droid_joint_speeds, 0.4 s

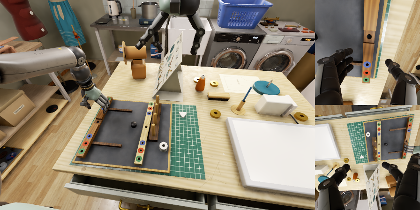R joints 151 -12 -135 64 -76 77 59, 527 20 505, 0 0 -100, 0 100 0, 80, tips 0 -54 145, 23 101 131, 0 43 146, -23 101 131. L joints 102 47 -121 73 -71 14 27, 602 421 108, 1 -1 -100, -2 100 -1, 80, tips 0 54 146, 23 -43 147, 0 -43 147, -23 -43 147. Torso joints 934. Base. Head 8 46. Camera 136 15 673, 68 10 -72, 14 -99 0

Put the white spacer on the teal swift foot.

[0.00, 0.00, 0.00, 0.00, 0.00, 0.00, 0.00, 0.54, 0.000, 0.024, 0.001, 0.000, 0.000, 0.000, 0.000, -0.009, 0.000, 0.000, 0.000, 0.000, -0.01, -0.02, -0.01, -0.04, 0.00, 0.03, 0.00, 0.56, 0.000, -0.027, 0.001, 0.000, 0.018, 0.000, 0.000, 0.018, 0.000, 0.000, 0.018, 0.000, 0.001, 0.000, 0.000, 0.000, 0.00, 0.00]
